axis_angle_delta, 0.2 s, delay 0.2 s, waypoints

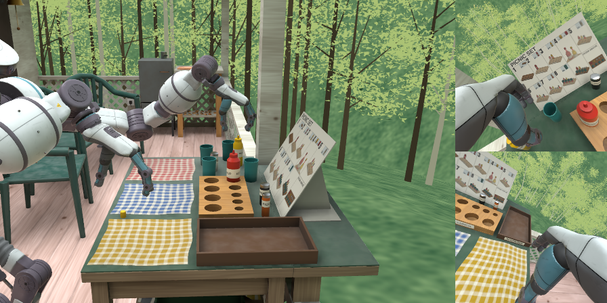R 683 -119 198, 0 0 -100, 100 0 0, 119, tips 21 -14 152, 30 130 154, 6 130 155. L 840 496 212, 2 2 -100, -95 -31 -3, 66, tips 21 -15 153, 30 -101 155, 5 -101 155. Base. Camera 1215 -1056 633, -24 92 -31, 97 26 1

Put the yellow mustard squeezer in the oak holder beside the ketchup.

right position: 0.0 0.0 0.0
left position: -1.5 8.8 -0.5; rotation: 0.49 -0.86 0.18 1.2; gripper: 6.6; thumb: 0.0 0.0 0.0; index: 0.0 0.0 0.0; middle: 0.0 0.0 0.0
base: 0.0 0.0 0.0
